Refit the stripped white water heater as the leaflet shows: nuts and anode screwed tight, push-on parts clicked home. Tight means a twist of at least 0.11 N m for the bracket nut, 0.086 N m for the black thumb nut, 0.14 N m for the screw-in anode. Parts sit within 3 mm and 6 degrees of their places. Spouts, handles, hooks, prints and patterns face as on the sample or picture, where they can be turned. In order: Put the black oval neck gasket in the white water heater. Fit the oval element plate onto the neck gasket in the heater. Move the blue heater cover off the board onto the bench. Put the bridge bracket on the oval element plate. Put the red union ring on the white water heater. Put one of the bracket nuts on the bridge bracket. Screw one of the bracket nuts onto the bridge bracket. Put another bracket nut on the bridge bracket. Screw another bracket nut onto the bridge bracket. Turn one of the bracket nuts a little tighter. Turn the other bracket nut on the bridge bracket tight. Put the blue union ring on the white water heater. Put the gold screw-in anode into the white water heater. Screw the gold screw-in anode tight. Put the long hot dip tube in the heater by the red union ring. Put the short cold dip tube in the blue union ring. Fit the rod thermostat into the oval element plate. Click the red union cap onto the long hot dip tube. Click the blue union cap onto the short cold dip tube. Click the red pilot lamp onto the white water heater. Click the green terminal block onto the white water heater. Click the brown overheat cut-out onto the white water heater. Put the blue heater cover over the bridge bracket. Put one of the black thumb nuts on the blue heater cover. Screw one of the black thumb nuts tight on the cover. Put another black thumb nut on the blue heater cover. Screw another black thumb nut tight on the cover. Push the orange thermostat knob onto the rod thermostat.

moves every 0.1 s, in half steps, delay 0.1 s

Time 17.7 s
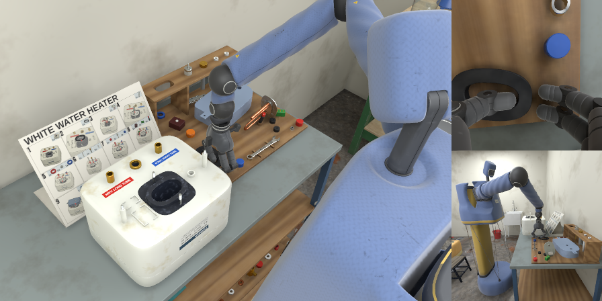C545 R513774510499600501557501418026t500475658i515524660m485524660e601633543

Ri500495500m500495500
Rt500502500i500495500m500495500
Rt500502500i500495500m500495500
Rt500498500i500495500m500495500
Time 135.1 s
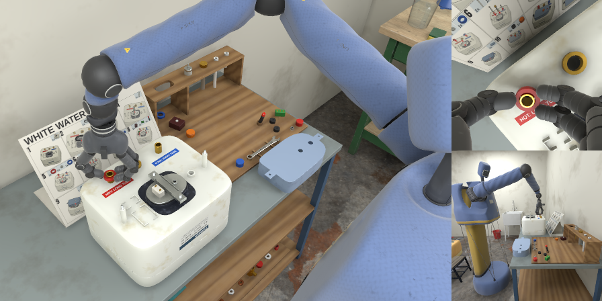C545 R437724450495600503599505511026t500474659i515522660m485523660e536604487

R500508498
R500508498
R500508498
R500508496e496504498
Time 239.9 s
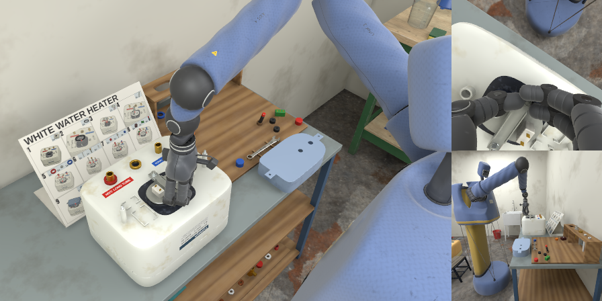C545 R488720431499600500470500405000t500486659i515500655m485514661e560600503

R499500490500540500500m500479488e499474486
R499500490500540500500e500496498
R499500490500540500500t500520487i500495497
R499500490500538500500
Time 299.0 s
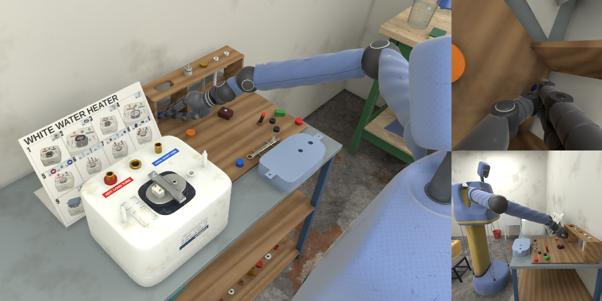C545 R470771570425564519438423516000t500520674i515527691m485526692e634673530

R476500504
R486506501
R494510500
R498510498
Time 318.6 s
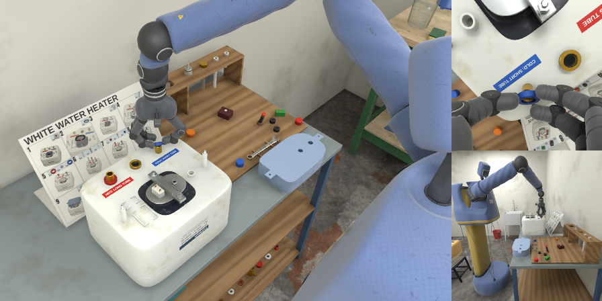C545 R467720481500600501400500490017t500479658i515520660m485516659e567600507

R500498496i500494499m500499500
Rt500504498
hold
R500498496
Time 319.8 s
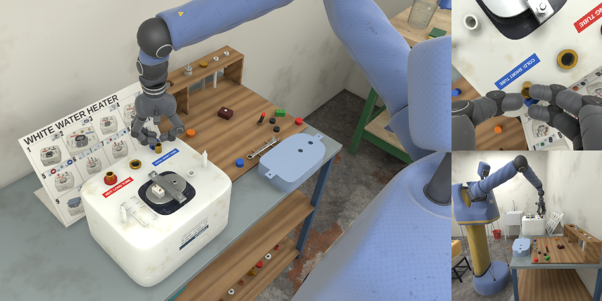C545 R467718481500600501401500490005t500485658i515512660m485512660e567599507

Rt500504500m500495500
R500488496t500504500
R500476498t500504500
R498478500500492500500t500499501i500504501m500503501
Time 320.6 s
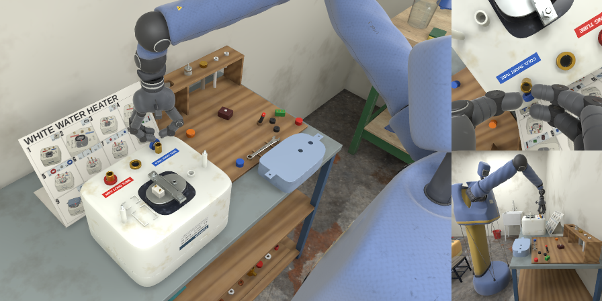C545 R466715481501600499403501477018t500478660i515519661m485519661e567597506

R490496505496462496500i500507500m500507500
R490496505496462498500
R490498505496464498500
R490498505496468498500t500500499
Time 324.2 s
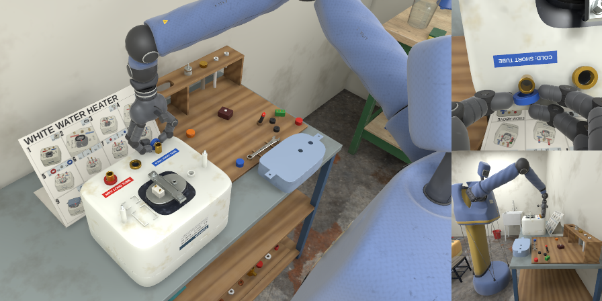C545 R463726484506600495421501438026t500471659i515525660m485513660e560601504

Rm500495500
Rt500504500i500498500m500500499
Rt500507499i500496499m500499499
Rt500508500i500495500m500498500
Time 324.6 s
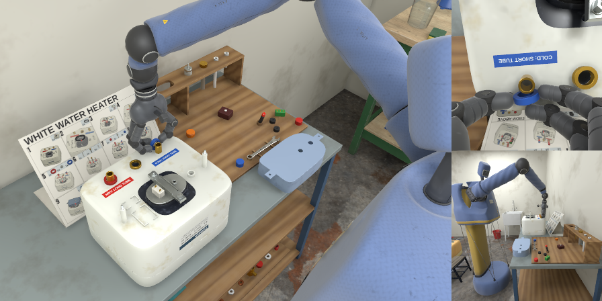C545 R463726484506600495421501438022t500472659i515524660m485509659e560601504

Rt500503499i500498499m500499500
Rt500503499i500496498m500498500
Rt500504498i500495497m500498499
hold
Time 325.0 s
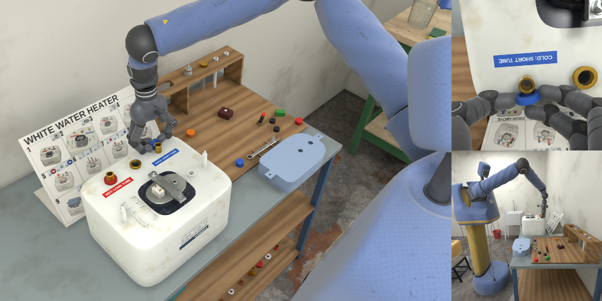C545 R463726484506600495421501438018t500475659i515524661m485507659e560601504

Rt500505498i500493498m500497499
hold
hold
R500484498
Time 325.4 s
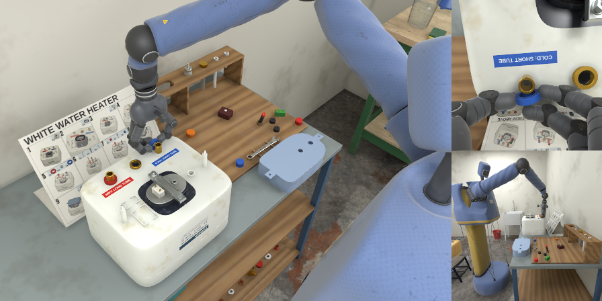C545 R463726484506600495421501438016t500476659i515524661m485504658e560601504

R500470498
R500460496
R502460494e506480494
R507470492504502506500e516482501
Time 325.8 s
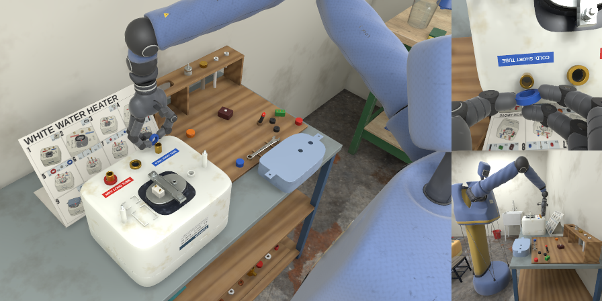C545 R463720484506600495421501438016t500476659i515525661m485504658e561599503

R511482489509502511500e533486512
R519492487513500519500
R525496482516498525500
R529500480518498529500
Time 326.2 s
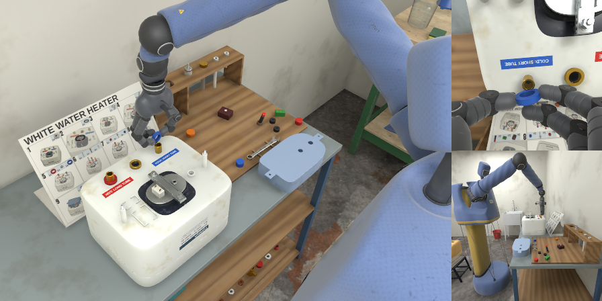C545 R467717482492600504421496438016t500476659i515525661m485504658e572594507

R529500478520500529500
R527502476520500529500
R527502476518500531500e547502519
R529504478518500531500
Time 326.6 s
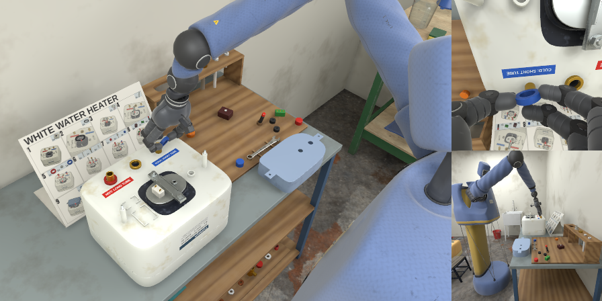C545 R472718478471594518423488437016t500476659i515525661m485504658e583593511

R529502480518500529500
R523504482518500525500
R517506485513500521500
R511508487509498513500
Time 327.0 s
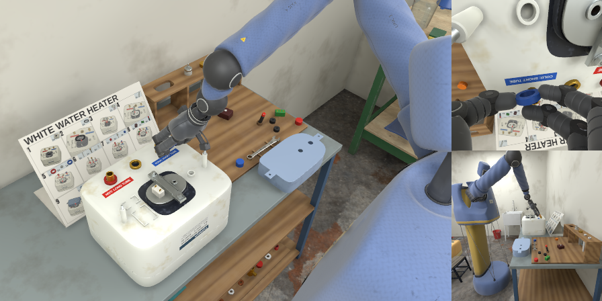C545 R477719475454584529426481436016t500476659i515525661m485504658e587595514

R507510492505498508500
R506514494502500504500
R504518496e494512502
R500518496e494512502
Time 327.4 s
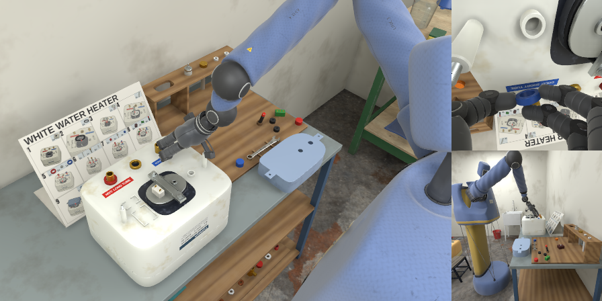C545 R478722475450581530427480435016t500476659i515525661m485504658e587597515

R500516496
R502510498
R502502498
hold
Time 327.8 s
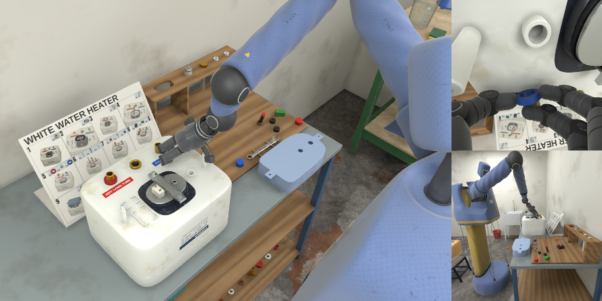C545 R478725475450581530427480435016t500476659i515525661m485504658e586599515

R500498496
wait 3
R500500496
hold
hold
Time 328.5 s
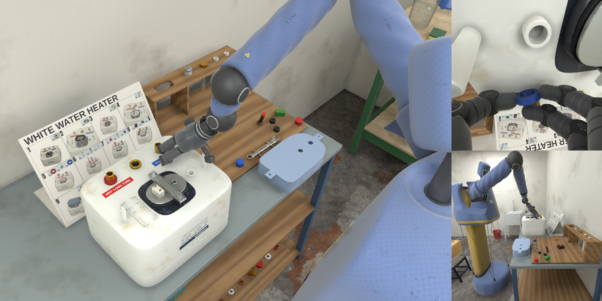C545 R478725475450581530427480435016t500476659i515525661m485504658e585599515

hold
Rt500502499i500496498
Rt500501500i500499500
Rt500498500i500501500m500502500
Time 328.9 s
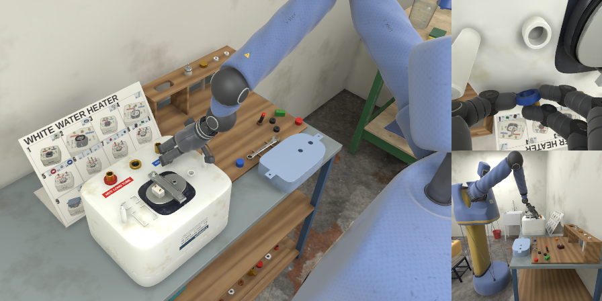C545 R478725475450581530427480435016t500476659i515525661m485504658e585599515

Rt500497500i500503500m500503500
Rt500496500i500504500m500505500
Rt500493500i500508499m500513501
Rt500490500i500510503m500525501
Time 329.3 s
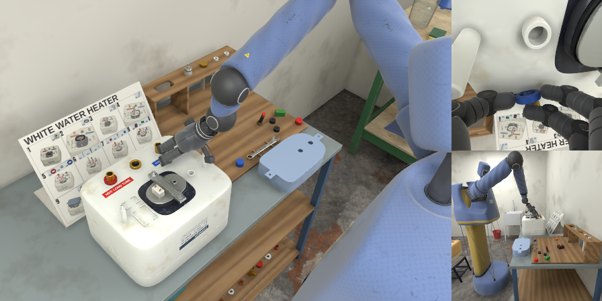C545 R478725475450581530427480435024t500472659i515528661m485508658e585599515

Rt500494501i500506500
Rt500498500i500500499m500515501
hold
R500488498
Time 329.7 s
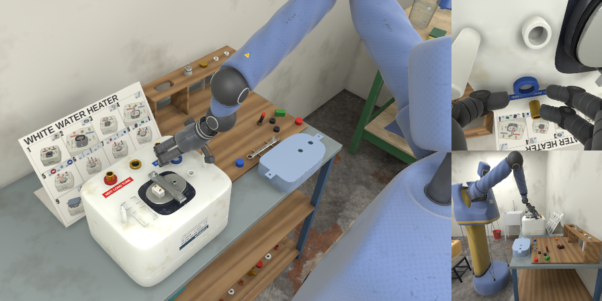C545 R478725475450581530427480435045t500465659i515535662m485530659e585599515

R500470498
R502462496498502494500
R503470492491506487500
R501478492485508481500t500499500i500499499m500499500
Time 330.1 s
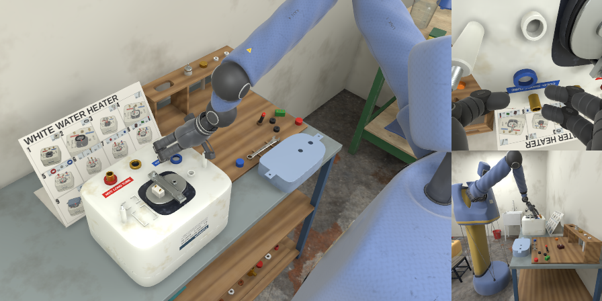C545 R478721475452582530426480435045t500465659i515533661m485532660e587596514

R502484494482510475500t500501500i500497499m500498500e493482490
R504488494480512473500t500499500i500499499m500499500e485484487
R503488492478512471500t500501500i500498500m500499500e483490489
R505488492478512471500t500501500i500500501m500501500
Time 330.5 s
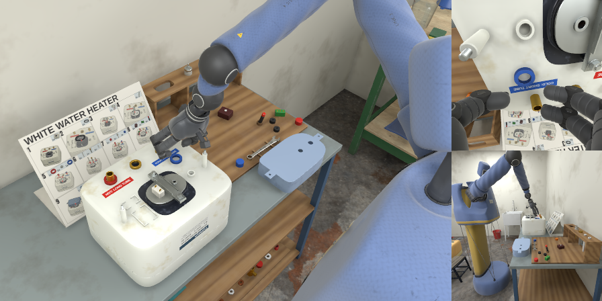C545 R480718473471593520418486444043t500465659i515532660m485531660e584591511

R505488492478512471500
R503492492478512473500t500501500
R504494494480512475500
R502500494485508481500i500500499
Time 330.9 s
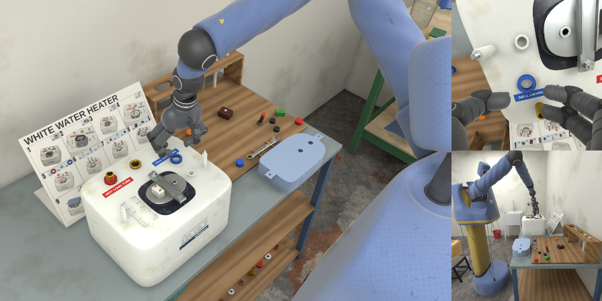C545 R481716472489599508412494452043t500466659i515532661m485531660e581591509

R502510494491504489500
R502512496498502494500
R502506496
hold
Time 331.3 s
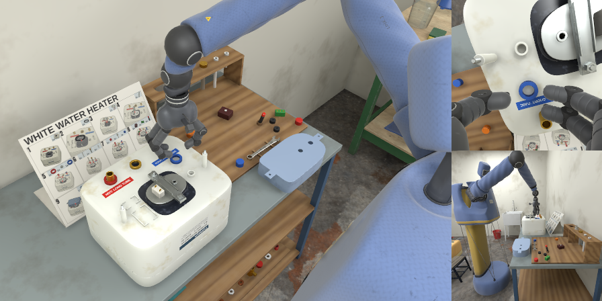C545 R482718471499600500410499456042t500467659i515532660m485532660e577594509

hold
hold
R498512498e496508502
R496528500e488518503
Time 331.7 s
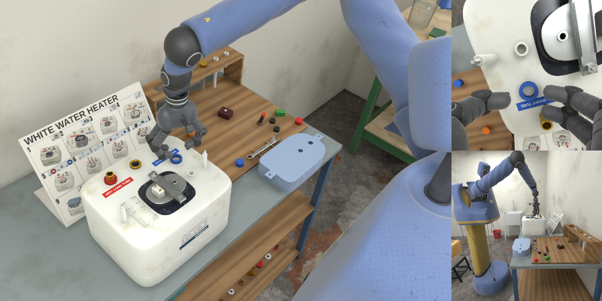C545 R482718471499600500410500456043t500467659i515532660m485532660e576594509

R494534500e488524507
R496530498e490524507
R498526498e492522507
R500522498e494520506
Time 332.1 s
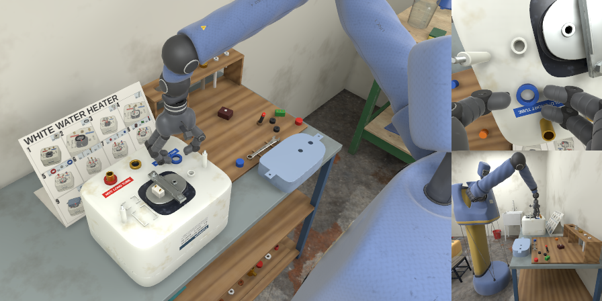C545 R481725472500600500410500456043t500467659i515532660m485532660e574597509

R500512498e498512506
hold
Rt500505500i500497501m500496501
Ri500496501
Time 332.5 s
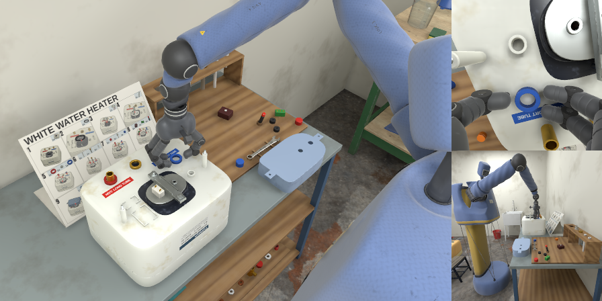C545 R481728472499600500410499456042t500467658i515531659m485531659e573599510

Rt500505500m500496500
Rt500503500i500495500m500495500
Ri500495500m500495500
Rt500502500i500500501
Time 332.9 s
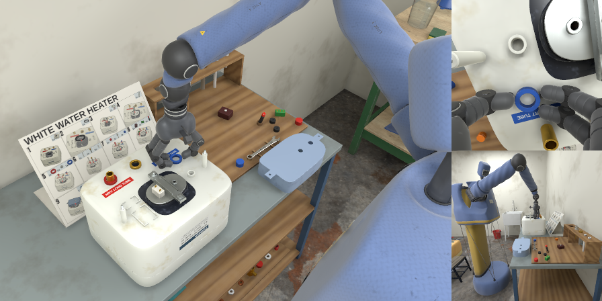C545 R481728472499600500410499456033t500472658i515527660m485527660e573599510

Rt500503500m500496500
Rt500499500i500499500m500500501
Rt500500499i500498499m500499499
Rt500502499i500496499m500498499
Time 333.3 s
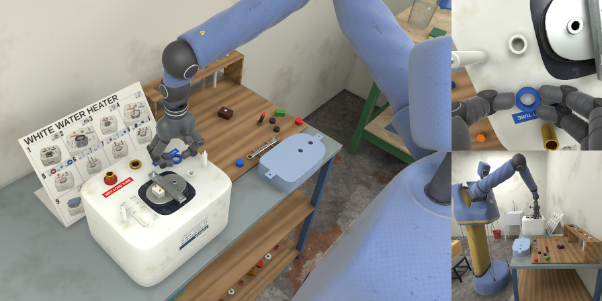C545 R481728472499600500410499456029t500473658i515524659m485524659e573599510

hold
Rt500504499m500497499
Ri500498500m500496500
hold
Ri500497499
Rt500504499m500496499
R502494496
R502488496
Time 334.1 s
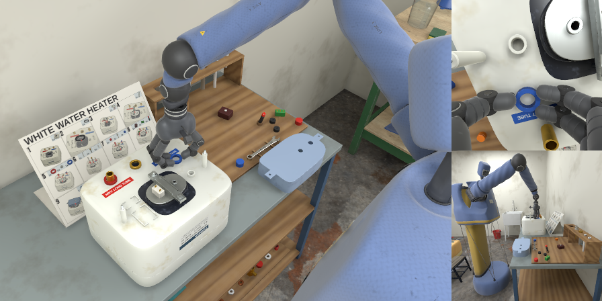C545 R481728472499600500410499456026t500474658i515522659m485523660e573599510

R500472498
R498458498500502500500
R488454503500510500500
R477462510500518500500
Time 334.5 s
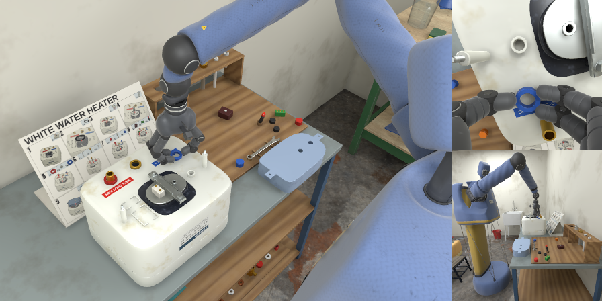C545 R481723472499600500410499457026t500474658i515522659m485523660e575597510

R461472519500528500500e481496489
R454478525500534500500e473502488
R454482525500534500500e473508490
R461490519500530500500
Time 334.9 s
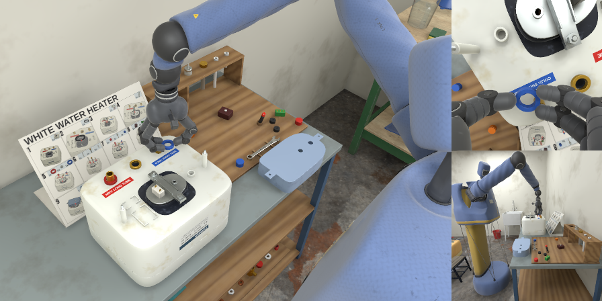C545 R474717476499600500403499475026t500474658i515522659m485523660e572595507

R475508512502520500500
R488522505
R496518498
R498504496500500502500
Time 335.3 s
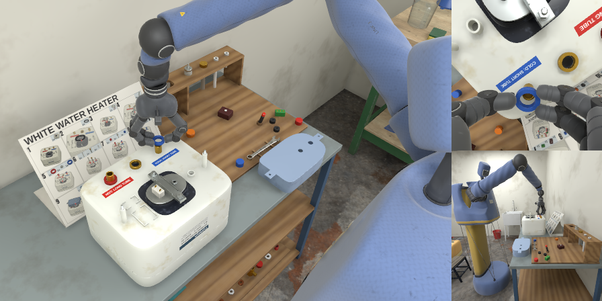C545 R468719480500600500401500490026t500474658i515522659m485523660e567598507

R500496496
hold
hold
hold
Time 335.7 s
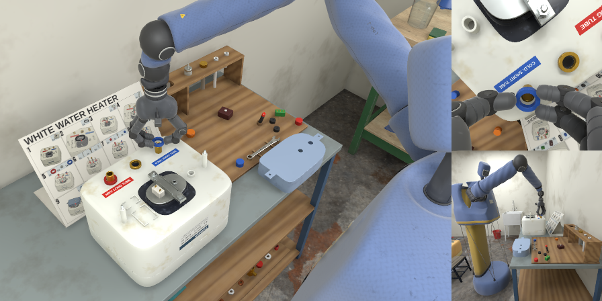C545 R468719480499600500401499490026t500474658i515522659m485523660e568599507

R500500498500500498500
R500504498500500496500
R500508498500500496500
R500510496
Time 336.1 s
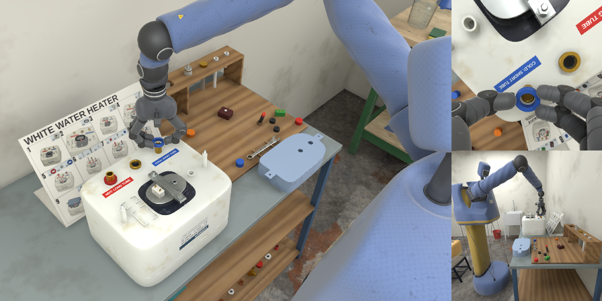C545 R468720480501600500400501490026t500474658i515522659m485523660e567599506

R500510496
R500508498
R500508498
R500508498
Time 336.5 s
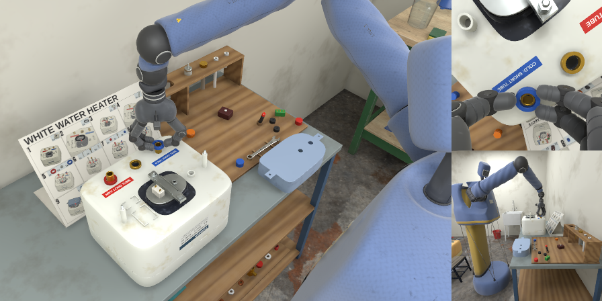C545 R467723480501600500401501490026t500474658i515522659m485523660e565600507

R500508496
R500508496
R500508496
R500508498
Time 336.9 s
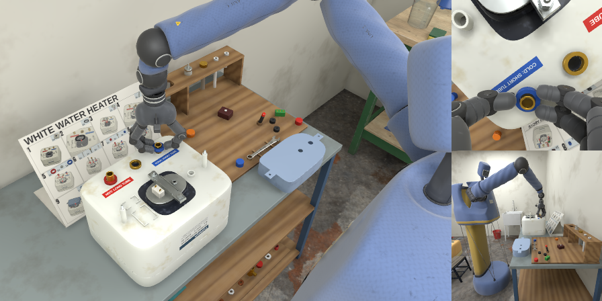C545 R467725480501600500401501490026t500474658i515522659m485523660e565602507

R500508498e494506500
R500508498e494508500
R500508496e496508500
R500510496
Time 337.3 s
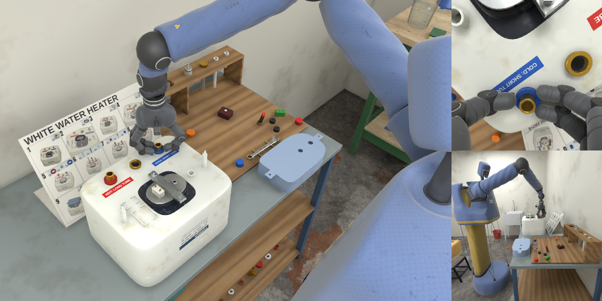C545 R467728480502600500401501490026t500474658i515522659m485523660e564603507

R500506498
R500498498
hold
hold
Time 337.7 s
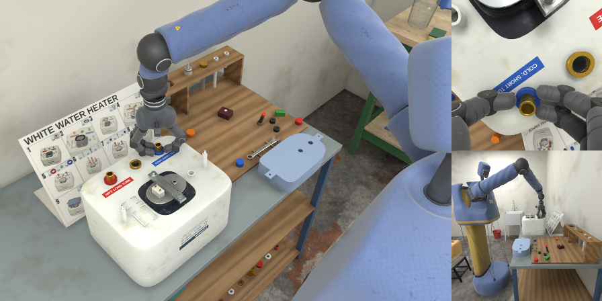C545 R467728480501600500401501490026t500474658i515522659m485523659e564603507

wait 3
Rt500503499
Rt500501500i500499500m500498500
Rt500499500i500501500m500501500
Rt500498500i500502500m500502500
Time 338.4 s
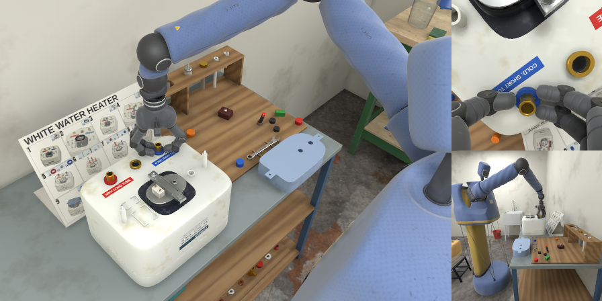C545 R467728480501600500401501490026t500474659i515522659m485523660e564603507

Rt500497500i500504500m500504500
Rt500496500i500505500m500505500
Rt500494500i500507501m500508501
Rt500496500i500506501m500508501
Ri500506501m500507501
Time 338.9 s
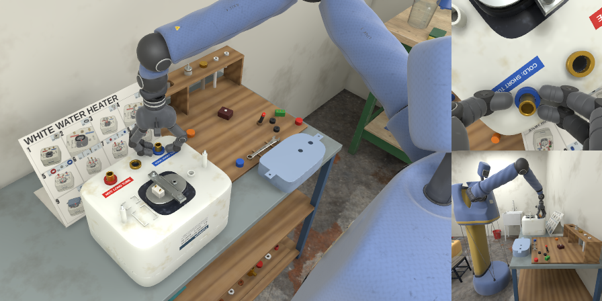C545 R467728480501600500401501490036t500469658i515527659m485527659e564603507

Ri500505501m500506501
R500498496
R500488496i500503501
R500476498m500502501
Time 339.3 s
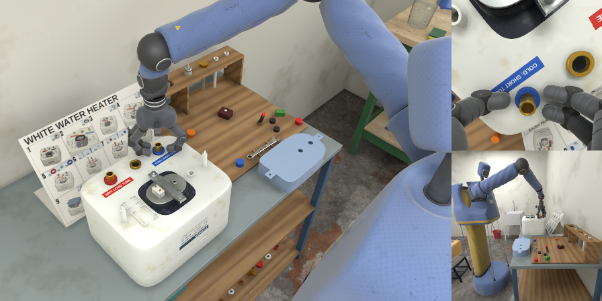C545 R467728480501600500400501490044t500467658i515532660m485534660e564603507

R500468498i500499500m500498500
R502466496m500497500
R502478496m500497500
Ri500499500
